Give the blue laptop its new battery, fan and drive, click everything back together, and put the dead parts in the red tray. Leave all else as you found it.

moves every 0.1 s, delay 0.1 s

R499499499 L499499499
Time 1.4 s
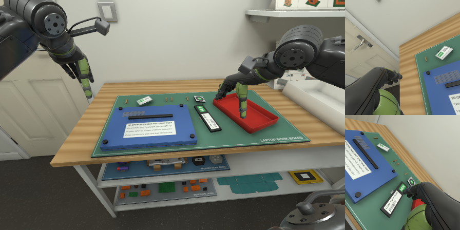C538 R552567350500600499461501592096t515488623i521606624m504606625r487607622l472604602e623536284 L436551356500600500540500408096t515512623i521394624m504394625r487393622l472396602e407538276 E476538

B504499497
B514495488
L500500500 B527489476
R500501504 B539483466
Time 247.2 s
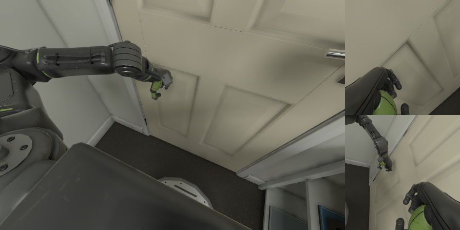C556 R563528283500600500451500587018t517524606i517570608m507544574r490540566l479539559e626515218 L494601346500600499445499416019t517477606i517430608m506456575r490460566l478461560e404556321 E525556

L481539498500488501500
L479539495499489501500
L478539491499489500500
L477538488499489500500
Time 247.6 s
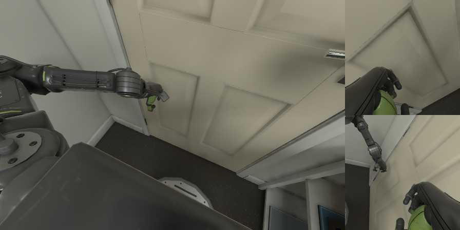C556 R563528283500600500451500587018t517524606i517570608m507544574r490540566l479539559e626516218 L485621346499600498463498407019t517477606i517430608m506456575r490460566l478461560e400561317 E525556

L476538485498490501500
L475538481498490501500
L475538476498490501500
L475538473498490501500
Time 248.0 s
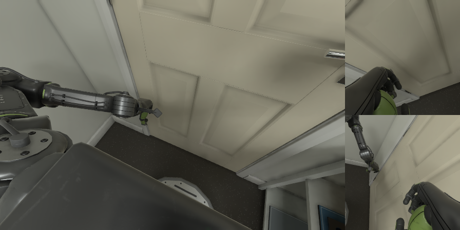C556 R563528283500600500451500587018t517524606i517570608m507544574r490540566l479539559e626516218 L475636340499600496476496403019t517477606i517430608m506456575r490460566l478461560e396564312 E525556

L476538474498489500500
L478538475498489500500e501510498
L479539478498490501500
L480538481498490501500
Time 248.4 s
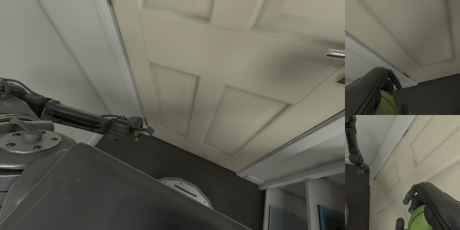C556 R563528283500600500451500587018t517524606i517570608m507544574r490540566l479539559e626516218 L463656328500600492494492400019t517477606i517430608m506456575r490460566l478461560e395569310 E525556

L480538482497490500500
L481539484498490500500
L482539486498490500500
L484538487498491500500
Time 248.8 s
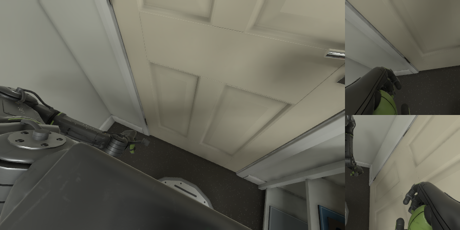C556 R563528283500600500451500587018t517524606i517570608m507544574r490540566l479539559e626516218 L454673320501599489509489401019t517477606i517430608m506456575r490460566l478461560e397576309 E525556

L485538488498491500500
L485538488498491500500e511521499
L485538488499492500500e512521499
L487538488499493500500
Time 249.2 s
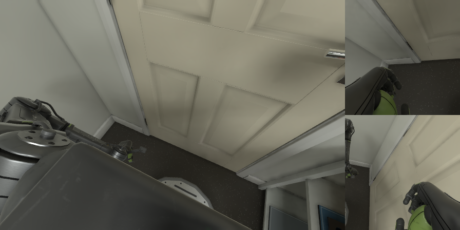C556 R563528283500600500451500587018t517524606i517570608m507544574r490540566l479539559e626515218 L447691314503599487523486404019t517477606i517430608m506456575r490460566l478461560e401585307 E525556

L488539486498493500500
L488538486499494500500
L489536486499494500500
L491533487499495500500
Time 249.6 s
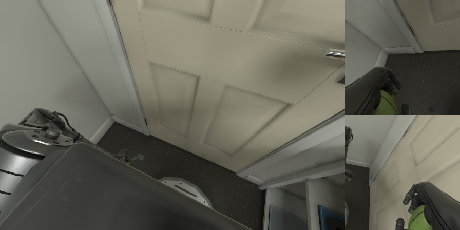C556 R563528283500600500451500587018t517524606i517570608m507544574r490540566l479539559e626515218 L442708308505599485533484407019t517477606i517430608m506456575r490460566l478461560e406596304 E525556

L492529488499496500500e513519492
L493525490500496500500
L495519493500497500500
L496512495499498500500
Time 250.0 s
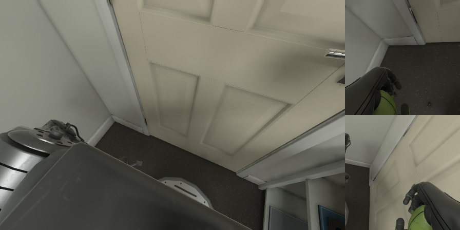C556 R563528283500600500451500587018t517524606i517570608m507544574r490540566l479539559e626515218 L438722303507599485539483409019t517477606i517430608m506456575r490460566l478461560e411604300 E525556

L498505498
hold
L500500500
hold
hold
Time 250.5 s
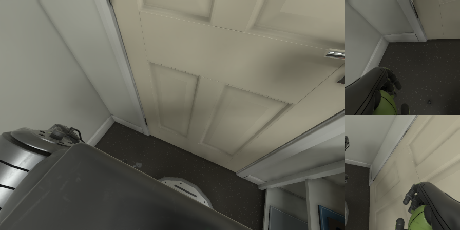C556 R563528283500600500451500587018t517524606i517570608m507544574r490540566l479539559e626515218 L437726302507598484541482410019t517477606i517430608m506456575r490460566l478461560e412607298 E525556

R501502501 L501502500
R501507501e500507500 L501507500e499508497
R501513500e500514500 L500512500e497514498
R500517500e500519500 L499516500e498518500
R500520500e500520500 L500520501e501521500
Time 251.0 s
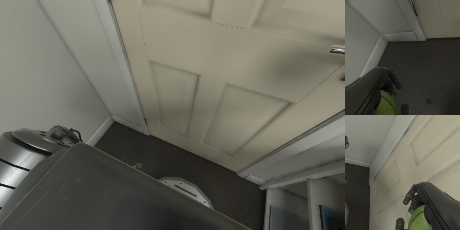C556 R563528283500600500451500587018t517524606i517570608m507544574r490540566l479539559e626516218 L437726302507598484541482410019t517477606i517430608m506456575r490460566l478461560e412607297 E525556

R500525501e501523499 L501525501e503524498
R501525501e501523499 L500524500e503524498
R501522500e501521500 L500521500e501521499
R500518500e500519500 L500518500e500519500
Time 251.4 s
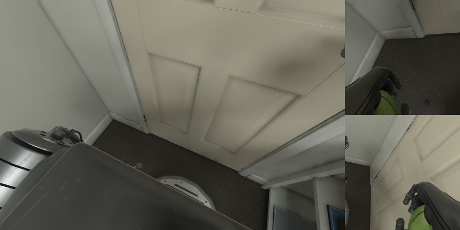C556 R563530283500600500451500587018t517524606i517570608m507544574r490540566l479539559e626516218 L437727302508598484541482410019t517477606i517430608m506456575r490460566l478461560e413608297 E525556

R500518501e500519500 L500518500e500519500
R500518501e500519500 L499518500e499519500
R501519500e500520500 L500519500e500520500
R501519500e500520500 L500519500e500520500
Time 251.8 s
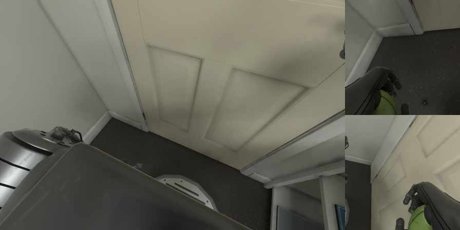C556 R563530283500600500451500587018t517524606i517570608m507544574r490540566l479539559e626516218 L437727302507598484541482410019t517477606i517430608m506456575r490460566l478461560e413608297 E525556

R501520501e500520500 L500519501e500520500
R500519501e500519500 L500519501e500520500
R500518501e499519500 L500518500e499519500
R501518501e500520500 L500518500e499520501
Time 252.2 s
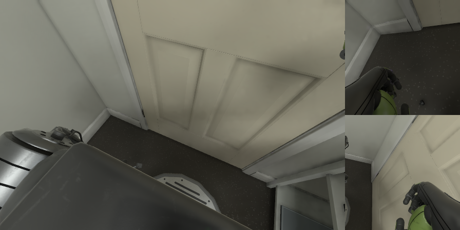C556 R563530283500600500451500587018t517524606i517570608m507544574r490540566l479539559e626516218 L437727302507598484541482410019t517477606i517430608m506456575r490460566l478461560e413608297 E525556

R501521500e500521500 L500520500e501521500
R500520500e500520500 L501519500e500520500
R500519501e500519500 L500519500e500520500
R501519501e500519500 L499519500e500520500
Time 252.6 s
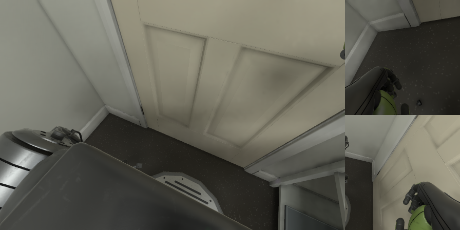C556 R563530283500600500451500587018t517524606i517570608m507544574r490540566l479539559e626516218 L437727302508598484541482410019t517477606i517430608m506456575r490460566l478461560e413608297 E525556

R501519501e500520500 L500519500e500520500
R501519500e500520500 L501519500e500520500
R500518500e500519500 L500517500e499519501
R500514501e499517501 L500514500e497516502
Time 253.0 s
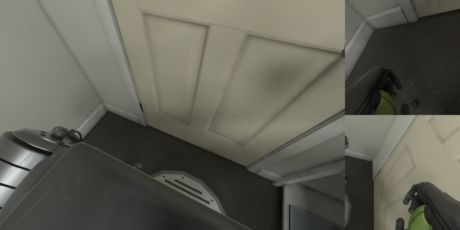C556 R563530283500600500451500587018t517524606i517570608m507544574r490540566l479539559e626516218 L437727302507598484541482410019t517477606i517430608m506456575r490460566l478461560e413608297 E525556

R501509501e498512501 L500509500e497512502
R501504501 L500504500
hold
hold
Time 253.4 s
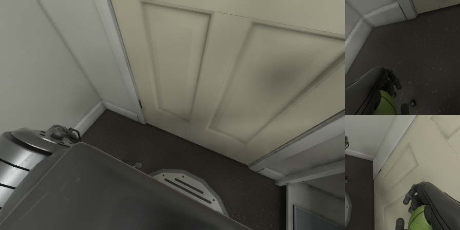C556 R563528283500600500451500587018t517524606i517570608m507544574r490540566l479539559e626515218 L437725302507598484541482410019t517477606i517430608m506456575r490460566l478461560e412607297 E525556

L501500500
hold
Lt500498500i500501500
L500505499501500500500t500497499i500503499m500500499r500500499l501500499
L499511498501500501500t500499500i500501500e503510488
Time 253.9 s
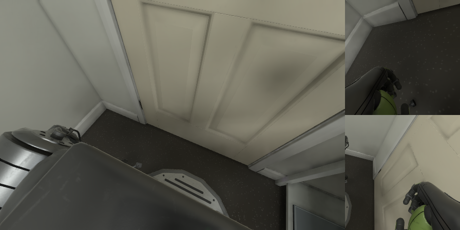C556 R563528283500600500451500587018t517524606i517570608m507544574r490540566l479539559e626515218 L437726302507598484541483410018t517476606i517430608m506456575r490460566l478461560e412607297 E525556

L498516496501500501500
L497519496502500501500
L499521496502500501500m500500501l500500501e513518481
L498522496502500501500r500500501e513518477
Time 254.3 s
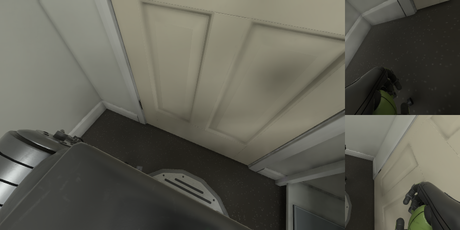C556 R563528283500600500451500587018t517524606i517570608m507544574r490540566l479539559e626515218 L436733301506599487541485410017t517475606i517431608m506456574r490460566l479461559e415612292 E525556

L497519496502500501500e512515480
L498514497502500501500e511512485
L499507498
hold
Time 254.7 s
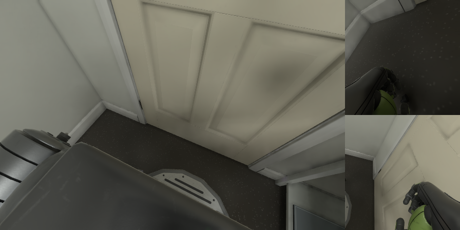C556 R563528283500600500451500587018t517524606i517570608m507544574r490540566l479539559e626515218 L435741299505599489541488409017t517475606i517431608m506456575r490460566l479461560e420618284 E525556

hold
L500505500
L499509500
L499508500501501501500e508507489
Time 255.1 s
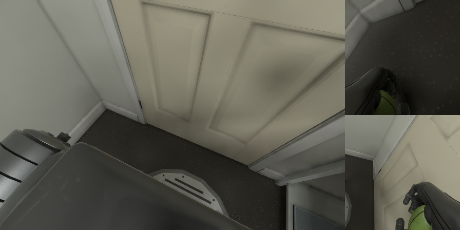C556 R563528283500600500451500587018t517524606i517570608m507544574r490540566l479539559e626515218 L435743299505599489541488409017t517475606i517431608m506456575r490460566l479461560e422620283 E525556

L499506500e506505489
L499505499500500500500
L500504500
L501504499
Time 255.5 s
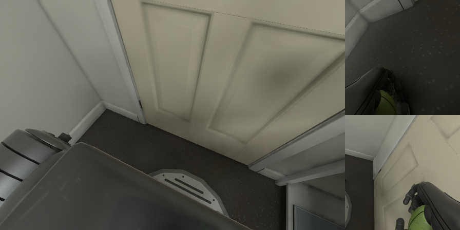C556 R563528283500600500451500587018t517524606i517570608m507544574r490540566l479539559e626515218 L434745299504599490540490409016t517475606i518433606m506456575r490460566l479461560e424622279 E525556

hold
Li499497503
hold
Li499496503
L502502498500500500500i499496504
L502500498501500501500
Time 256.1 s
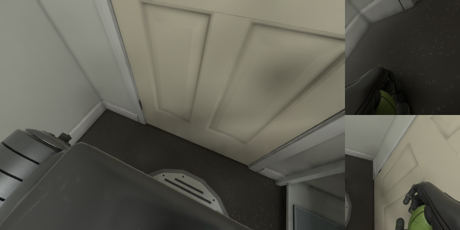C556 R563528283500600500451500587018t517524606i517570608m507544574r490540566l479539559e626515219 L434745300504600491540490409016t517475606i518433606m506456575r490460566l479461560e425622279 E525556

L502500498501500501500i499495504
L502499499501500501500
L502499499501499500500
L502500500501499500500
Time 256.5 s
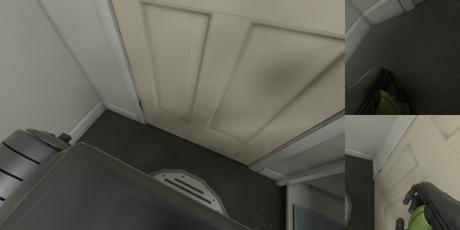C556 R563528283500600500451500587018t517524606i517570608m507544574r490540566l479539559e626515218 L434744299502600494541494409017t517475606i517430609m506456575r490460566l479461560e425623278 E525556

hold
hold
Lt501495500i501506499
L501500500
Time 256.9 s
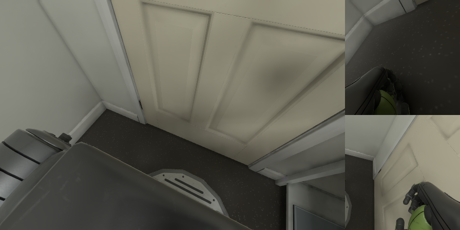C556 R563528283500600500451500587018t517524606i517570608m507544574r490540566l479539559e626515218 L435744299502600495542495409017t517475606i517430609m506456575r490460566l479461560e426623277 E525556

Li501507499
Li501506499
Li501506500
Lt500499500i501505500
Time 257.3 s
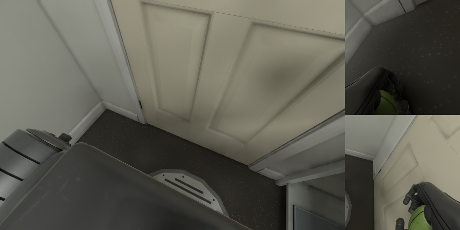C556 R563528283500600500451500587018t517524606i517570608m507544574r490540566l479539559e626515218 L435744299502600495541494409008t518470606i518438608m506456575r490460566l479461560e426623277 E525556

Lt500497500i500505500
Lt500500499i500501499
L500500500t500498499i500503498m500500499r500500499l500499499
Lt500496498i501505497m500500497r500500497l500500497
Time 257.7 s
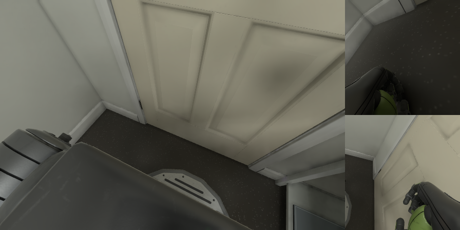C556 R563528283500600500451500587018t517524606i517570608m507544574r490540566l479539559e626515218 L435744299502600495541494409007t518470606i518441608m506456575r490460566l479461560e426623278 E525556

Lt501494498i501506497l501500497
Lm500500497r500500497l501500497
Lt500494497i501507497m500500497r500500497l501499497
Lm500500497r500500497
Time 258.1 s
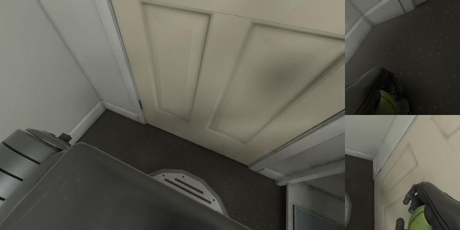C556 R563528283500600500451500587018t517524606i517570608m507544574r490540566l479539559e626515218 L435745299502600495541494409004t518468606i518441608m506456571r490460563l479461556e426623277 E525556

Lm500500497r500500497l500500498
Lm500500497r500500497l500500498
L500496500
L500492500t500496498m500500497r500499497l500499498
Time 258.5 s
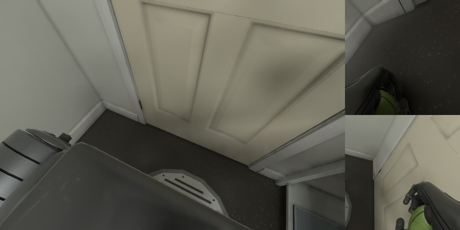C556 R563528283500600500451500587018t517524606i517570608m507544574r490540566l479539559e626515218 L435744299502600495541494409004t518467606i518441608m506456567r491460559l479460553e426623277 E525556

L500491500
L499491500m500500497r499499498
L500494500
Lm500499498r499499499l500499499
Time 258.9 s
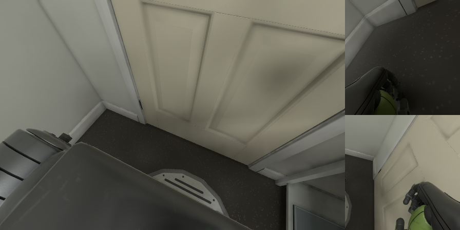C556 R563528283500600500451500587018t517524606i517570608m507544574r490540566l479539559e626515218 L435741299502600495541494409004t518467606i518441608m506456564r490459557l479459552e421620279 E525556

hold
hold
Lr500498499
hold
L500500501
hold
hold
L500500500
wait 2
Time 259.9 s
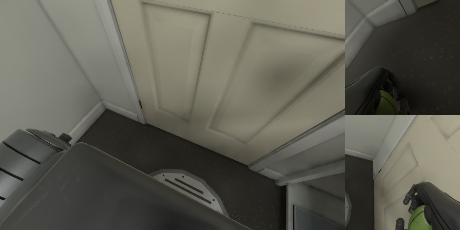C556 R563528283500600500451500587018t517524606i517570608m507544574r490540566l479539559e626515218 L435741299502600495541494409004t518467606i518441608m506455562r490457556l478458551e421620279 E525556

L500492500
L500483500
L499475501
L501470501500501500500
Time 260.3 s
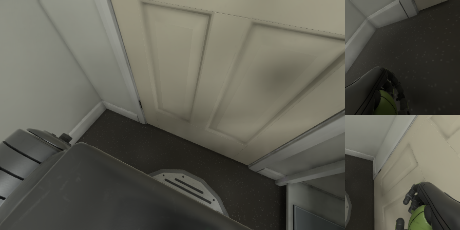C556 R563528283500600500451500587018t517524606i517570608m507544574r490540566l479539559e626515218 L435736299502600495542495409004t518467606i518441608m506455562r490457556l478458551e418618280 E525556

L502467503e477479514
L503465506499502500500
L505463509499503500500
L507462513499504499500
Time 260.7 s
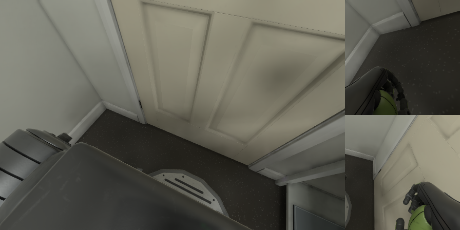C556 R563528283500600500451500587018t517524606i517570608m507544574r490540566l479539559e626515218 L436721301502600495539494408004t518467606i518441608m506455562r490457556l478458551e407609286 E525556

L509462515498504499500
L510461517498505499500
L511461518499506500500e488475517
L511462518499506500500e490475516
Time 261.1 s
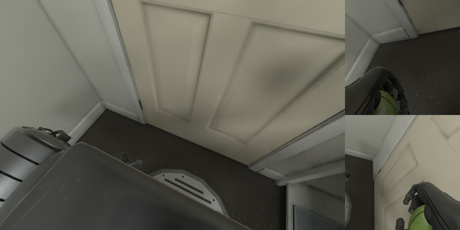C556 R563528283500600500451500587018t517524606i517570608m507544574r490540566l479539559e626515218 L440704308503600492533492406004t518467606i518441608m506455562r490457556l478458551e399598292 E525556

L512462516499506499500e491476513
L513462515499506499500
L514462515500507500500
L516461516500508500500
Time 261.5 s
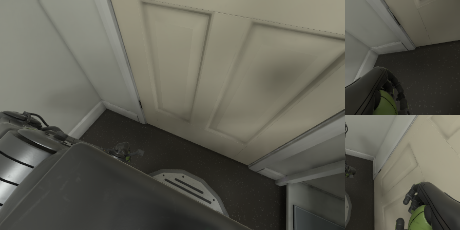C556 R563528283500600500451500587018t517524606i517570608m507544574r490540566l479539559e626515218 L446687314502600491524491403004t518467606i518441608m506455562r490457556l478458551e395587298 E525556

L517461516500509500500
L518462515501510500500
L519462516501510500500
L520462518501510500500
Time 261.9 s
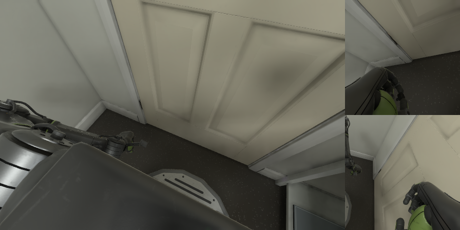C556 R563528283500600500451500587018t517524606i517570608m507544574r490540566l479539559e626515218 L453670321501600492510492401004t518467606i518441608m506455562r490457556l478458551e392578301 E525556

L521462520502511500500
L522462522502511500500
L524462526501510499500
L525462528501510499500
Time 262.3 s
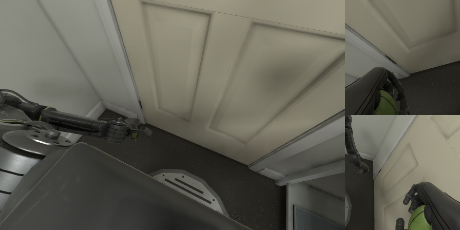C556 R563528283500600500451500587018t517524606i517570608m507544574r490540566l479539559e626515218 L463653330499600494494494400004t518467606i518441608m506455562r490457556l478458551e392572304 E525556

L526462527502511500500
L527462525502511500500
L527462521502511499500e511496514
L527462517502511499500
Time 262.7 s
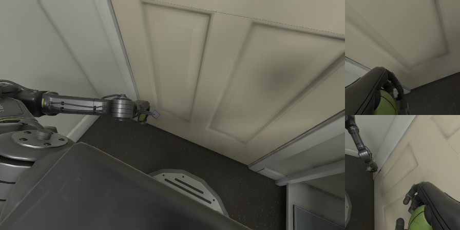C556 R563528283500600500451500587018t517524606i517570608m507544574r490540566l479539559e626515218 L474636341499600497478497403004t518467606i518441608m506455562r490457556l478458551e394570308 E525556

L526461513501511499500
L525461509501511500500
L523461506501511500500
L522461503501511499500
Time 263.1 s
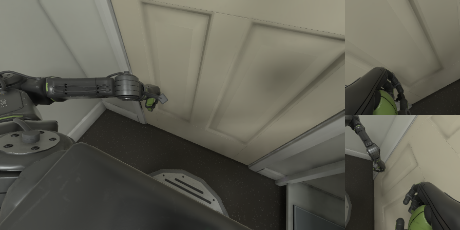C556 R563528283500600500451500587018t517524606i517570608m507544574r490540566l479539559e626515218 L486620346499600499462499408004t518467606i518441608m506455562r490457556l478458551e399569314 E525556

L520461500501512499500
L518461498501512500500
L517460494500513500500
L515460490500513500500
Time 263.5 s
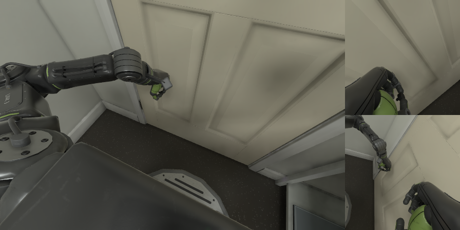C556 R563528283500600500451500587018t517524606i517570608m507544574r490540566l479539559e626515218 L494602346500600500446500416004t518467606i518441608m506455562r490457556l478458551e404567320 E525556

L512460486500513499500
L509461481500513500500
L508460477500513500500e510484510
L507460476499513500500
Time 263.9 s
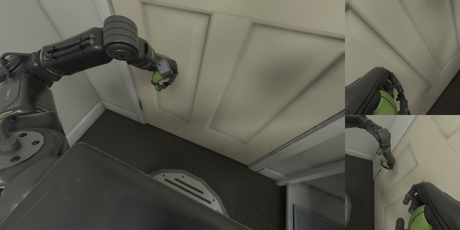C556 R563528283500600500451500587018t517524606i517570608m507544574r490540566l479539559e626515218 L499585338500600501430500429004t518467606i518441608m506455562r490457556l478458551e409563325 E525556

L506462478499513500500
L507465482499512500500
L507469488500510500500
L507473492500509500500
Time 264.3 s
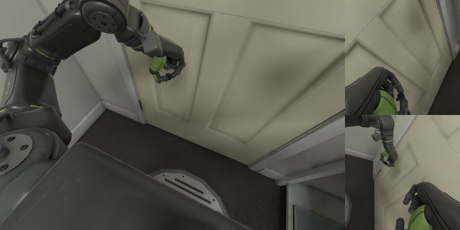C556 R563528283500600500451500587018t517524606i517570608m507544574r490540566l479539559e626515218 L501570330500600500419500441004t518467606i518441608m506455562r490457556l478458551e414556329 E525556

L506480496499507500500
L505486499499504500500
L502493500500502500500
hold
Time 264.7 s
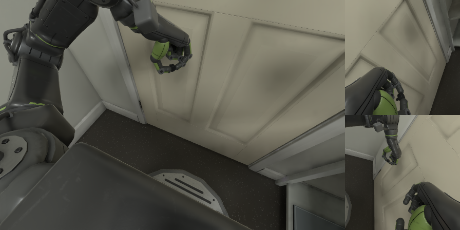C556 R563528283500600500451500587018t517524606i517570608m507544574r490540566l479539559e626515218 L504561328500600500413500451004t518467606i518441608m506455562r490457556l478458551e420552333 E525556

hold
hold
R500498500 L500498500
R500495500e500496500 L500495500e499494500
R500490500e500490500 L501490500e499488500
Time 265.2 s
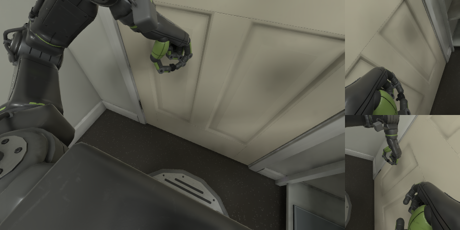C556 R563528283500600500451500587018t517524606i517570608m507544574r490540566l479539559e626515218 L504561328500600500413500451004t518467606i518441608m506455562r490457556l478458551e420552333 E525556

R500485500e500484500 L500484501e500484500
R500480500e500481500 L500480500e500481500
R500476500e499479501 L500477500e501479501
R500475500e499479501 L500475500e502478501
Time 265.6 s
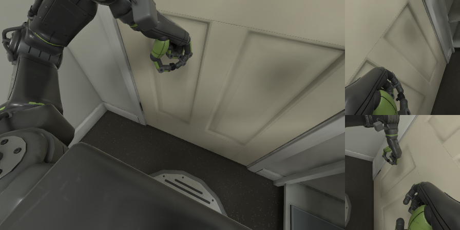C556 R563527283500600500451500587018t517524606i517570608m507544574r490540566l479539559e626515218 L504560328500600500413500451004t518467606i518441608m506455562r490457556l478458551e420552333 E525556

R500478500e500480501 L500477500e502480501
R500480500e500480500 L500480500e500480500
R500480500e500480500 L500480500t499496497i502508496e500480500
R500480500e500481500 L500481500e500480500
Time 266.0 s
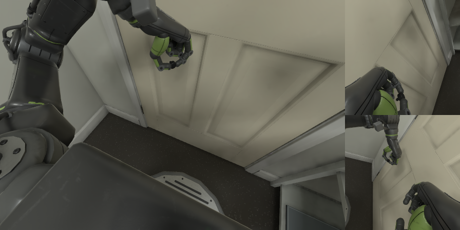C556 R563526283500600500451500587018t517524606i517570608m507544574r490540566l479539559e625515219 L504559328500600500413500451004t518467606i518441608m506455562r490457556l478458551e420551333 E525556

R500481500e500481500 L500482500e500481500
R500480500e500481500 L500480500e500481500
R500480500e500481500 L500480500e500481500
R500481500e500481500 L500481500e500481500
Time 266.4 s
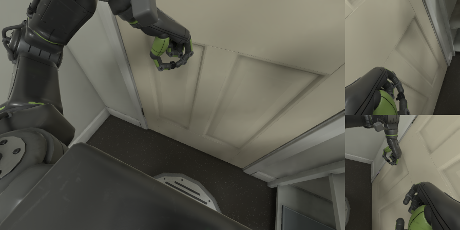C556 R563526283500600500451500587018t517524606i517570608m507544574r490540566l479539559e625515219 L504559328500600500413500451004t517467606i519441608m506455562r490457556l478458551e420551333 E525556

R500480500e500481500 L500480500e500480500
R500481499e500481500 L500480500e500481500
R500480499e500481500 L500480499e500481500
R500481500e500481500 L500481499e500481500
